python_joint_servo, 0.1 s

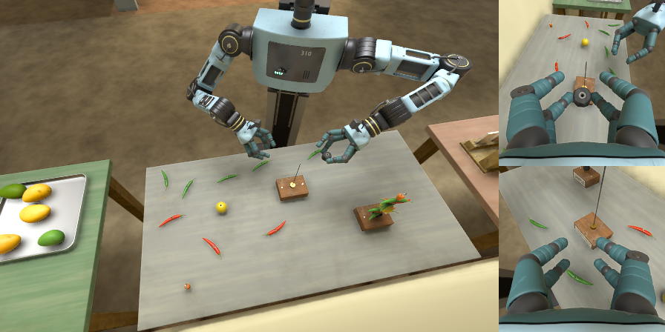R joints 12 36 -21 132 70 -76 62, 389 -42 1007, 18 76 -62, 97 -22 0, 38, tips 19 -27 131, 19 27 131, -19 27 131, -19 -27 131. L joints -18 89 18 136 -71 38 -114, 424 158 1095, 41 -71 -57, -86 -50 0, 48, tips 19 32 131, 19 -32 131, -19 -20 133, -19 21 133. Torso joints 734. Base. Camera 889 -1 1719, -51 -11 -86, -21 98 0
right.servo_j([0.210, 0.620, -0.371, 2.295, 1.225, -1.323, 1.084])
right.gripper.move(0.038)
right.move_thumb(0.019, -0.027, 0.131)
right.move_index(0.019, 0.027, 0.131)
right.move_middle(-0.019, 0.027, 0.131)
right.move_ring(-0.019, -0.027, 0.131)
left.servo_j([-0.315, 1.558, 0.313, 2.365, -1.242, 0.659, -1.992])
left.gripper.move(0.048)
left.move_thumb(0.019, 0.032, 0.131)
left.move_index(0.019, -0.032, 0.131)
left.move_middle(-0.019, -0.020, 0.133)
left.move_ring(-0.019, 0.021, 0.133)
torso.move(0.734)
base.move(0.000, 0.000, 0.000)

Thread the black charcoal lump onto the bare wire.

right.servo_j([0.176, 0.674, -0.342, 2.208, 1.368, -1.341, 0.860])
left.servo_j([-0.340, 1.729, 0.315, 2.345, -1.110, 0.517, -2.028])
left.gripper.move(0.047)
left.move_middle(-0.019, -0.015, 0.132)
left.move_ring(-0.019, 0.016, 0.132)
